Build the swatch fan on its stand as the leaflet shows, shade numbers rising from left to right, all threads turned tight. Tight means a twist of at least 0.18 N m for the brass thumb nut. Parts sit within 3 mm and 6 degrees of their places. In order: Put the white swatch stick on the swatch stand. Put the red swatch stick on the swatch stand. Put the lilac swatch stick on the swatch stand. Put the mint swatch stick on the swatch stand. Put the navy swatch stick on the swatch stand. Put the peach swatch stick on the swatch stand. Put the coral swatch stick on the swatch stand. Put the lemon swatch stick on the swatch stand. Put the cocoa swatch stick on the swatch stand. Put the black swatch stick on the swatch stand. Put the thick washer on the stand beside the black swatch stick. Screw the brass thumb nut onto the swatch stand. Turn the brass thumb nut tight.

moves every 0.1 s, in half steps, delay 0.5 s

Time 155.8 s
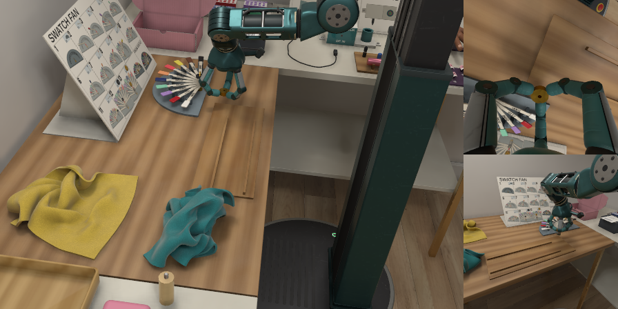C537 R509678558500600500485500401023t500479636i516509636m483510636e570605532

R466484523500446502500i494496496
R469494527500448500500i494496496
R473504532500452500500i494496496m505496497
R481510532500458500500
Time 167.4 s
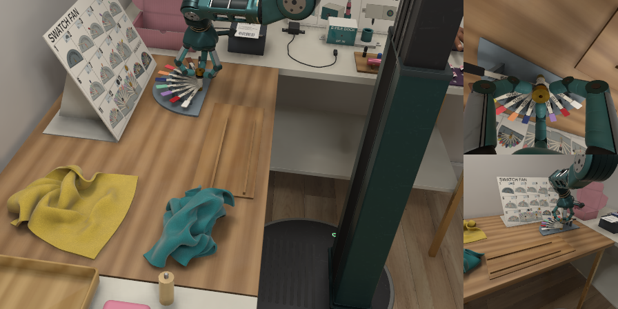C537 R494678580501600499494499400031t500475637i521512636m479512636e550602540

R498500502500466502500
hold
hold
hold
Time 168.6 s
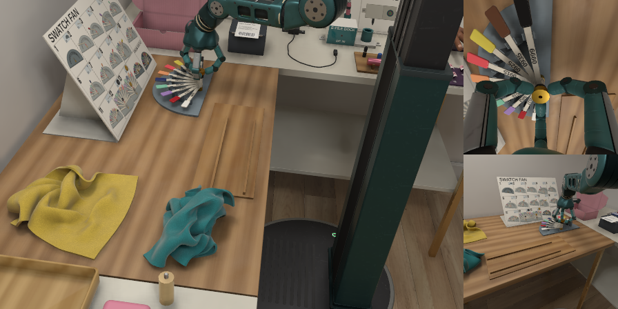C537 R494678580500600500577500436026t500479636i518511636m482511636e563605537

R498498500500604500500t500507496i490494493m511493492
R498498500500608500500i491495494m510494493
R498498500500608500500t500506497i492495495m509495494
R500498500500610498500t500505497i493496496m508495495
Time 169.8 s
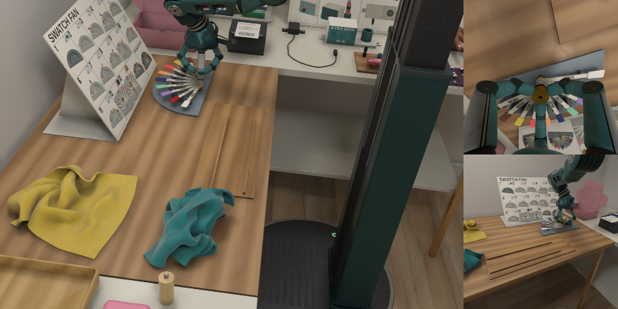C537 R494678580499600500412499452022t500480635i516509635m483510636e537597546

R500500500498608502500
R500500500500608502500t500503498m506496496
R500498500500608500500
R500498500500610500500
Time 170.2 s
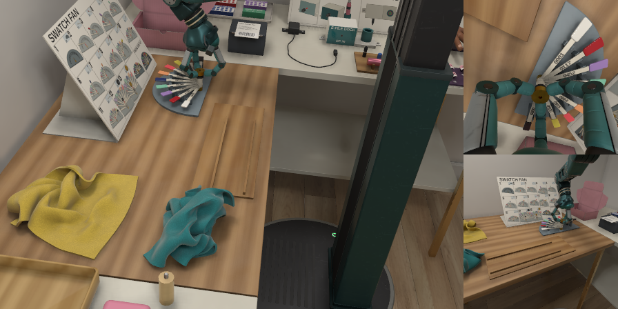C537 R494678580500600500409500541022t500480636i516510635m483510636e528590557

R500500500500608500500
R500498500500608502500
R500498498500608502500
R500498498500608500500
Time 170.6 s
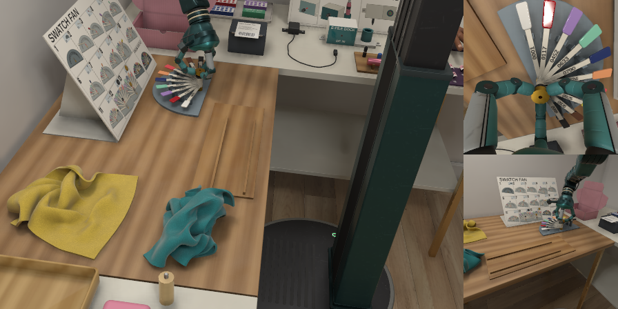C537 R494678580500600500468500595023t500480636i517510635m483510636e535593560

R500498498500608500500t500504498m506495496
R500500498502610500500
R500500498502608500500m506495496
R500498498502606500500m506495496
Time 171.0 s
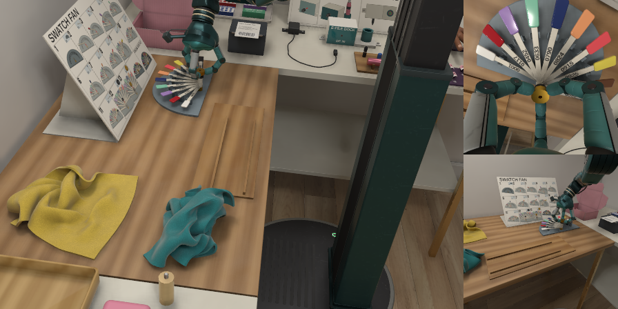C537 R494678580500600500538500592023t500480636i517510635m483510636e545598556

R500498500502598500500m506496496
R500500500502588500500m505496496
R500500500502570500500
R498498500502540500500
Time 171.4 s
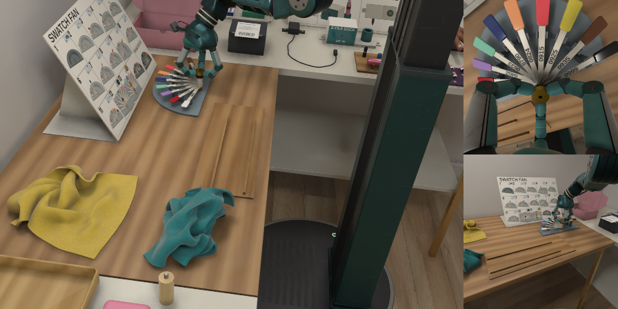C537 R494678580501600499597500525023t500480636i517510636m483510636e558604543

hold
hold
R500498500500496500500t500503498i496497497m504496496
R500498500500492500500t500501499i498499499m502498499
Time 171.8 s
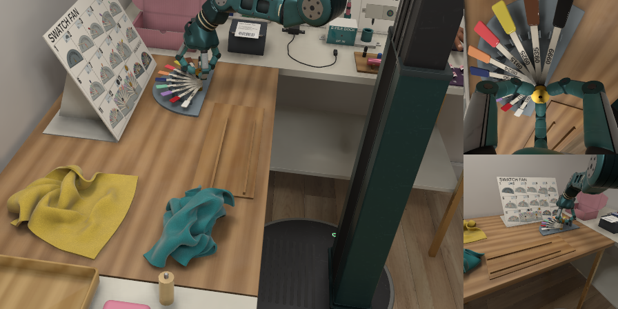C537 R494678580500600499594500466023t500480636i517510636m483510636e562605538

R500498500500486500500t500499500i500500501m500500501
R500498500500480500500t500499500i501500500m499500500
R500500500500464500500t500498500i501501500m499501500
R500502500500446498500t500498500i502501499m498501499
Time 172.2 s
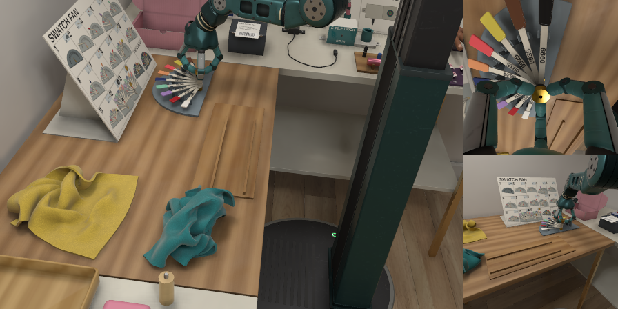C537 R494678580500600499590500457023t500480636i517510636m483510636e563605537

R500502500500424498500t500498500
R500500500500404500500
R500500500500394502500i501501500m499501500
R500500502500392500500
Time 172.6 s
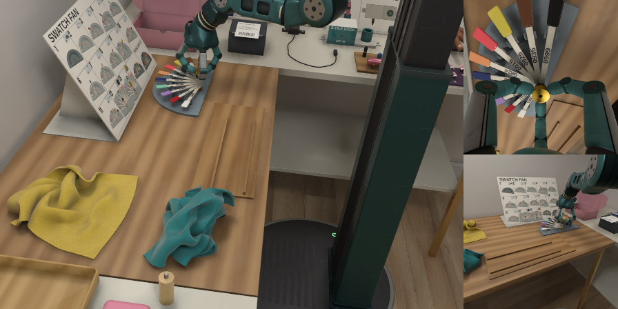C537 R494678580500600500595500468026t500478636i518511637m482511637e563605537

R500500502500392500500
R500500502498392500500
R500500502498392498500
R500500500500392498500
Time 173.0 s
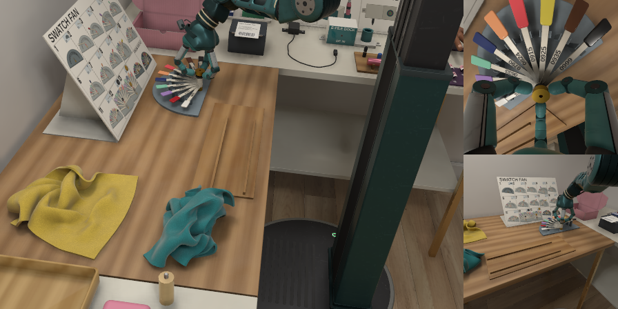C537 R494678580500600500592500538030t500476636i520512636m480512636e558604544

R500500500500390498500
R500500500500390498500
R500498500500392498500
R500498500500392498500
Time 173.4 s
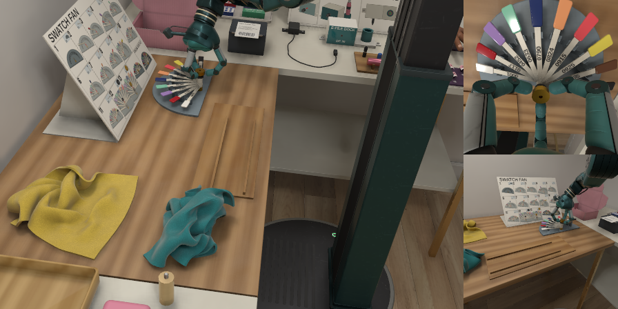C537 R494678580499600500545500590031t500476636i521512636m480512636e550600552

R498500500500392498500
R500500500502392498500
R500500500502390500500
R500500498500392500500
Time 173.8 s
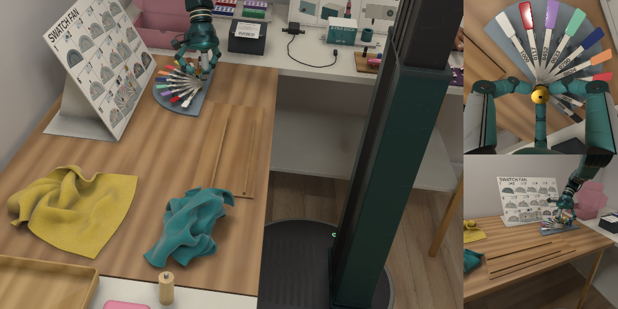C537 R494678580499600500455500590031t500476636i521512636m480512636e534592560

R500500498500392500500
R500498498502392500500
R500500498502392500500
R500500500502392500500
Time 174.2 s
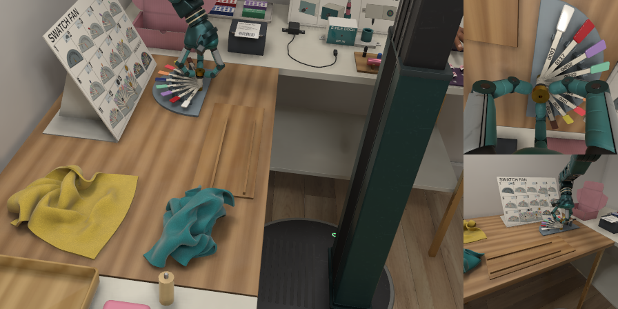C537 R494678580500600500407500538031t500476636i521512636m480512636e528590558

R500500500502390500500
R500500498500392502500
R502502498500392502500
R502502500500390502500
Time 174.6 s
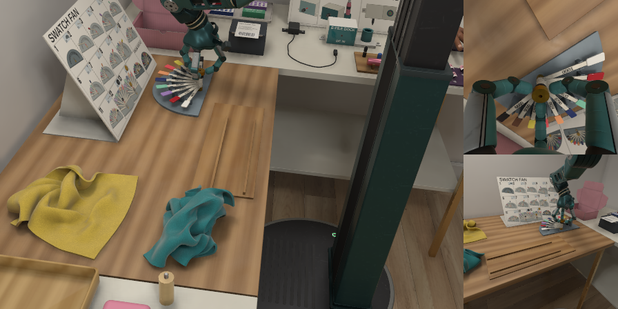C537 R494678580500600499409500458031t500476636i521512636m480512636e532595550

R502500500500390502500
R500500498500394502500
R500500498500402502500
R500500500500414502500
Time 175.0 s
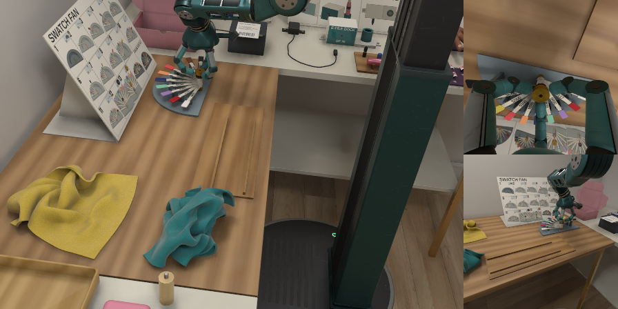C537 R494678580500600499479499402031t500476636i521512636m480512636e549602540

R500500502500428504500
R498500502500460504500
hold
R500500500500498500500
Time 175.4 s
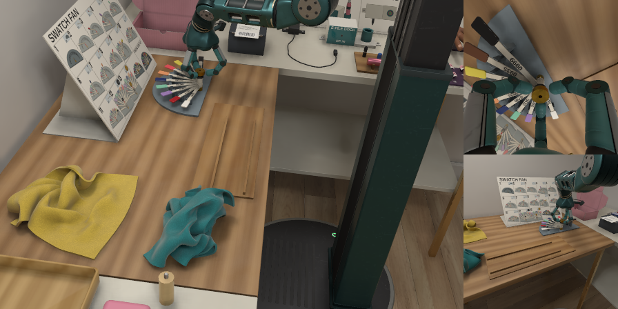C537 R494678580501600499554499416031t500476636i521512636m480512636e560605537

hold
hold
R502500500500504500500t500504500i497498500m503498500
R500500500500508500500t500502500i498499499m502499499
